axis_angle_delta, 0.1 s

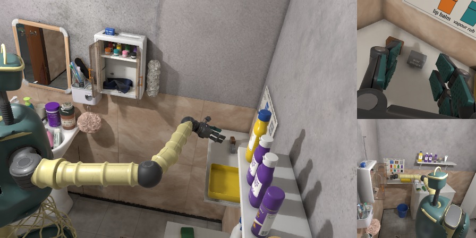R 1080 -356 1121, 84 -33 -42, -37 -93 0, 58. Base. Camera 14 -1268 2110, 52 65 -55, 82 -57 11

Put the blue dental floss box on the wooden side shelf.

position: -3.0 2.3 3.9; rotation: 0.01 0.00 1.00 4.5
base: 0.0 0.0 0.0
